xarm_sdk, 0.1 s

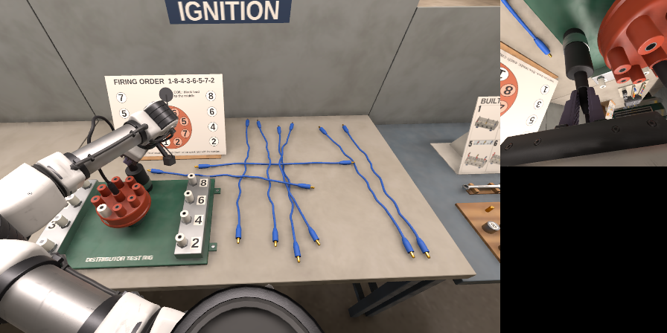R 735 340 160, 17 65 -74, -97 25 0, 15. Base. Head -2 47. Camera 248 -3 634, 68 -2 -73, -3 -100 0
arm.set_servo_cartesian([734.9, 339.9, 159.6, 179.9, 42.2, -104.7])
arm.set_gripper_position(117)
base.move(0.0, 0.0, 0.0)
head.move(-1.7, 47.0)

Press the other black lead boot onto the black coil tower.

arm.set_servo_cartesian([733.9, 339.1, 158.7, 179.4, 41.0, -105.0])
arm.set_gripper_position(218)
